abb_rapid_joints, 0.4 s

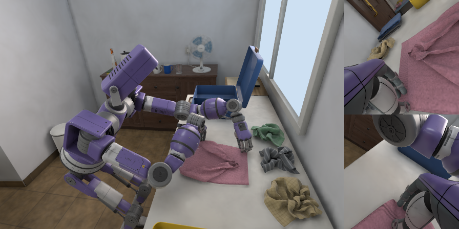R joints 98 10 -58 94 71 -79 -13, 486 123 18, 0 1 -100, 10 99 1, 26, tips 15 26 125, 21 67 125, 4 67 125, -12 68 121. L joints 104 11 -29 46 62 -81 -58, 712 94 16, 13 0 -99, -34 94 -5, 16, tips 15 -31 124, 21 -62 125, 4 -62 125, -12 -63 121. Torso joints 282. Base. Camera 589 -750 690, -23 84 -49, 97 22 -7
T_ROB_R: MoveAbsJ [98.2,10.3,-58.3,94.0,71.3,-79.0,-13.4], vmax, fine, tool0;
T_ROB_R: g_MoveTo 25.9;
T_ROB_R: Set_thumb [15.3,26.1,124.6];
T_ROB_R: Set_index [20.9,67.1,125.5];
T_ROB_R: Set_middle [4.1,66.8,124.9];
T_ROB_R: Set_ring [-12.3,67.7,121.3];
T_ROB_L: MoveAbsJ [104.0,11.4,-28.5,45.5,62.2,-80.8,-58.0], vmax, fine, tool0;
T_ROB_L: g_MoveTo 15.5;
T_ROB_L: Set_thumb [15.1,-31.5,124.1];
T_ROB_L: Set_index [20.9,-61.7,125.4];
T_ROB_L: Set_middle [4.2,-62.2,125.2];
T_ROB_L: Set_ring [-12.4,-63.1,121.2];
Set_torso [282.4];
Set_base [0.0,0.0,0.0];

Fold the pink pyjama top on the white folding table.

T_ROB_R: MoveAbsJ [97.9,10.9,-58.2,94.3,71.5,-79.1,-13.6], vmax, fine, tool0;
T_ROB_R: g_MoveTo 9.9;
T_ROB_R: Set_thumb [15.4,34.7,124.6];
T_ROB_R: Set_index [20.9,57.7,125.6];
T_ROB_R: Set_middle [4.1,59.0,125.4];
T_ROB_R: Set_ring [-12.3,60.7,121.4];
T_ROB_L: MoveAbsJ [104.1,10.8,-28.7,44.7,62.0,-80.3,-58.2], vmax, fine, tool0;
T_ROB_L: g_MoveTo 2.5;
T_ROB_L: Set_thumb [14.9,-37.6,124.2];
T_ROB_L: Set_index [20.9,-54.0,125.5];
T_ROB_L: Set_middle [4.2,-54.1,125.4];
T_ROB_L: Set_ring [-12.4,-56.2,121.3];
